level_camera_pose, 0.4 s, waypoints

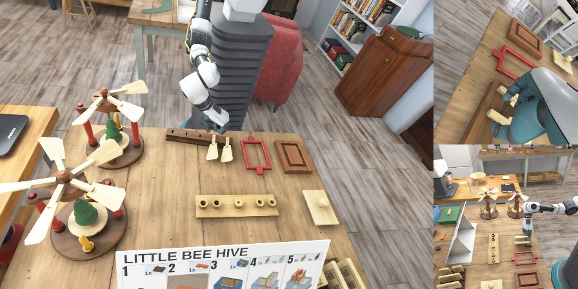R 103 643 649, 0 100 0, 100 0 -5, 24, tips 15 20 124, 15 74 126, 6 44 74, -10 40 65, -22 39 59. Base. Camera 714, 12 74 66, 99 -17 0
R526661412500600500600500495024t500500500i500500500m500500500r500500500l500500500 B500500500

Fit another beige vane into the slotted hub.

R526666412500600500600500495012t500507500i500490500l501500500
